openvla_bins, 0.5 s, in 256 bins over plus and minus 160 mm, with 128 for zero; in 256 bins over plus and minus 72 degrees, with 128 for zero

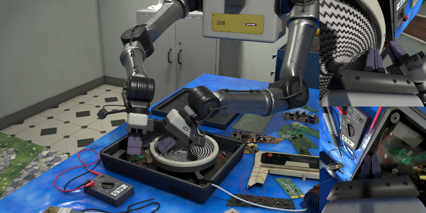R -73 123 999, -10 99 -3, -12 2 99, 4. L 9 115 1019, -66 73 16, -73 -57 -38, 0. Camera 566, -3 -93 -38

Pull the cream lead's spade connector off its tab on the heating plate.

122 137 140 128 128 128 54 139 105 114 127 136 124 109
